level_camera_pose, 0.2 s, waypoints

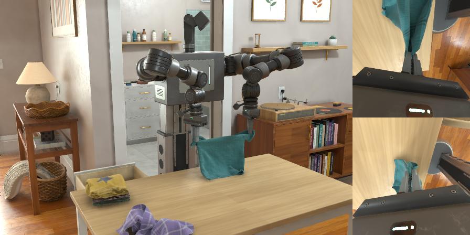R 83 461 1687, 0 100 0, -72 0 69, 5. L 369 461 1834, 0 100 0, -15 0 99, 3. Base. Camera 1445, 0 21 98, 100 1 0
R521615672500600500428500569005 L592615708500600500485500599003 B500500500

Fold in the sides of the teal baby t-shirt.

R520614671500600500431500572007 L593614708500600500480500598001
